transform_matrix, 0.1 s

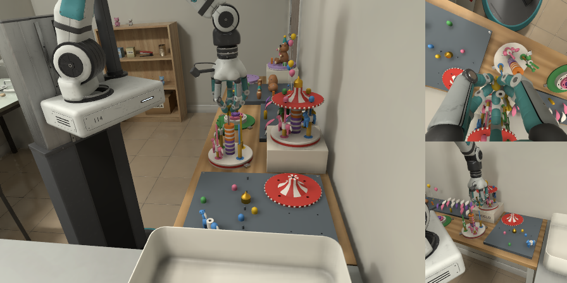R 411 246 204, 0 -1 -100, 7 100 -1, 27, tips 0 -22 146, 15 -4 147, 14 17 146, -13 17 146, -13 -4 147. Base. Camera 908 -453 533, -56 68 -46, 79 61 -7
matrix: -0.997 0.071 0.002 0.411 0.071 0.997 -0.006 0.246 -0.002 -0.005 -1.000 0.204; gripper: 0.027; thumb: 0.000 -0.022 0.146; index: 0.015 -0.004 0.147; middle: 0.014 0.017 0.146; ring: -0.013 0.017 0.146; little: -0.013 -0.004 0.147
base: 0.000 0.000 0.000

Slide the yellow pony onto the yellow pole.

matrix: -0.916 0.400 -0.005 0.404 0.400 0.916 0.000 0.266 0.004 -0.002 -1.000 0.216; gripper: 0.012; thumb: 0.000 -0.016 0.144; index: 0.005 -0.002 0.141; middle: 0.007 0.010 0.142; ring: -0.006 0.011 0.143; little: -0.004 -0.001 0.141
